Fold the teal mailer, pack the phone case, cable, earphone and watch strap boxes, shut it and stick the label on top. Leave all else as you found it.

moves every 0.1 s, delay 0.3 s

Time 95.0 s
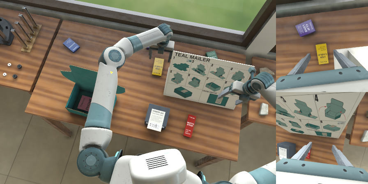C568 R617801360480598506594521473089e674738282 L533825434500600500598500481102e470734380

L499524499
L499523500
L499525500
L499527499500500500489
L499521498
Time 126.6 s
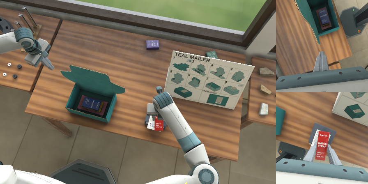C568 R524812338501600500600499501044e560742259 L385790401511599497456502410000e302719363

R425491512500457500500
R425491513500458501500e468498556
R427492515500461501500e464496557
R428493517500466501500e458497557
R429496520500472500500e454501556
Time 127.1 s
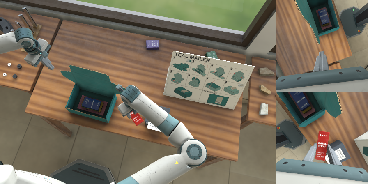C568 R490808344501600500578499562044e551741282 L385790401511599497456502410000e302719363

R430495525500477500500e450500554
R432499527500483500500e446502551
R436501529501488501500e446500545
R444507527501492501500
R454514523501494501500
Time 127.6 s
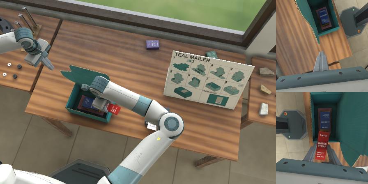C568 R457806353501600499540500592044e532739308 L385790401511599497456502410000e302719363

R468521517
R480527510501498500500
R491521504
R497510501
hold
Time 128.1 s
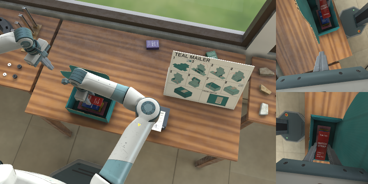C568 R435811364501600499529501596044e510741324 L384790401512599497456502410000e302719363

hold
R501499499
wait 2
R502499499
R503499498
hold
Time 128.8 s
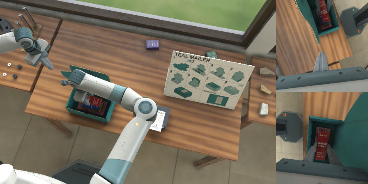C568 R433816365501600500529500596044e507745325 L384790401511599497456502410000e302719363

hold
hold
R499513498500499501500
R499527498
R499534497500499501500
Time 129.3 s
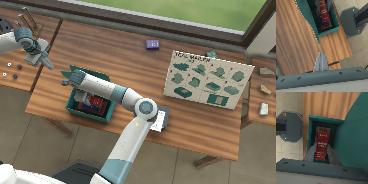C568 R434816365501600500529500596044e508745325 L385790401511599497456502410000e302719363

R500530498
R500520499
R500512499
R500505499
R500503498
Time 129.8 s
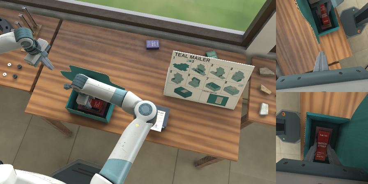C568 R433826365500600499528501596044e508752324 L385790401511599497456502410000e302719363

hold
hold
R501501499500500501515
hold
hold
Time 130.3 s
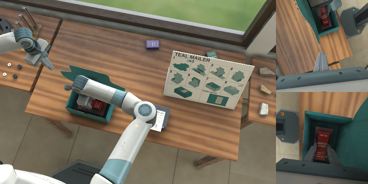C568 R433830365500600500528500596044e507754324 L384790401511599497456502410000e302719363

hold
R500487497500501500500 L498497499
R499467495500504500500 L493495501
R497449492501509500500e502470503 L488492502
R496442488501515500500 L486491502
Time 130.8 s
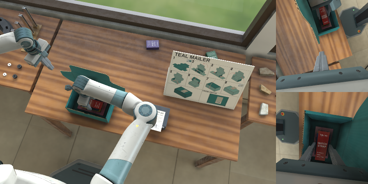C568 R433830365499600500528501596059e508754324 L385790401511599497456502410000e302719363

R495441485500523500490 L489492501
R496441485499530500500
R498442491499536500479
R500443498499539500500
R504444508499540500477
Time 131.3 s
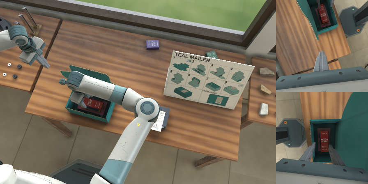C568 R432810361499600501544499590059e509743324 L380787402512599497456502410000e298719361

R508444519499541500500e494463500
R513445529499541500500
R516446536500540500500
R518447540500540500493 L500499499
R520448542500539500500
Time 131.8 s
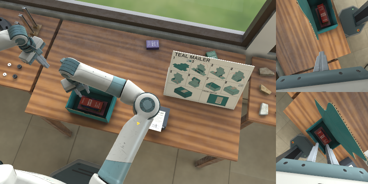C568 R433781364500600500591500542031e508727324 L379787402511599497456502410000e298719361

R518459538501535500476
R514477529501527500500
R510493518501517499500
R505499509501508499500
R502500502
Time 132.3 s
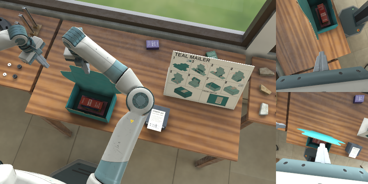C568 R441760382499600499599501483000e502712325 L379787402511599497456502410000e298719361

hold
hold
hold
hold
hold
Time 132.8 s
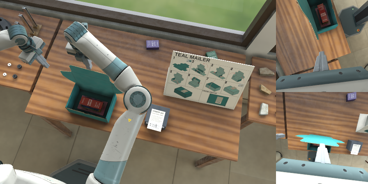C568 R442759386500600500596500472000e499711326 L379787402511599497456502410000e298719361

L502499498
L503498498
hold
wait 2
R500505498 L500499499
R499511498
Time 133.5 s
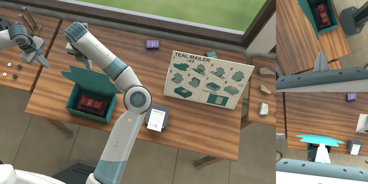C568 R442759386500600500596500472000e499711326 L380787402511599497456502410000e298719361

R500514498e501507501
R501512499
R501509498
R500506498
R500504498
R500503497
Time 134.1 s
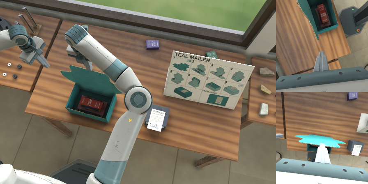C568 R442764386500600500596500472000e500713326 L380787402511599497456502410000e298719361

R497503487
R494504476
R492506468
R492508468
R493510473
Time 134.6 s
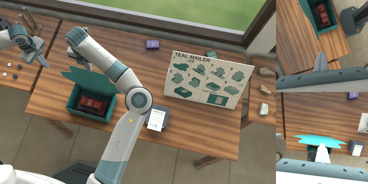C568 R442765385500600500596500472000e501714325 L380787402511599497456502410000e298719361

R495511479
R496513482
R496515484
R496519483e505507499
R496523484e506510499
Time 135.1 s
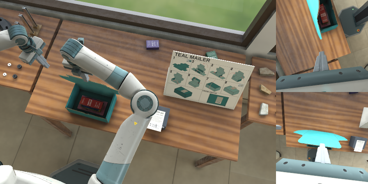C568 R438766373500600501596500472000e506715323 L380787402512599497456502410000e298719361

R496529484
R496532484
R497535487
R499536492
R501535500
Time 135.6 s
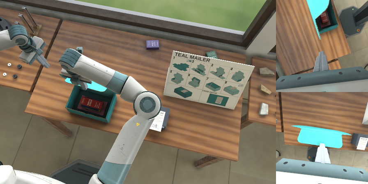C568 R436774365500600500596500472000e509717322 L380787402511599497456502410000e299719361

R503531507
R504524511
R504516510
R501503502
R499488494
